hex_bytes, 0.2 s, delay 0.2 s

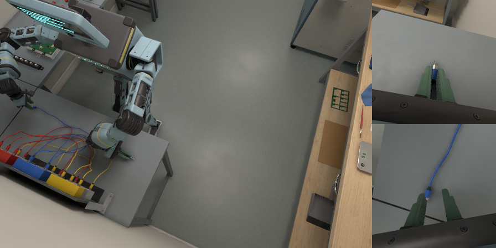R -923 1260 648, 0 100 -1, 23 -1 -97, 30. L -329 1309 348, 75 58 -32, -39 1 -92, 11. Base. Camera 2174, 0 92 38, 100 0 0

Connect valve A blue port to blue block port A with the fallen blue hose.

7FE7F97F67EA80E30BB97800800800800800800FF0800800800
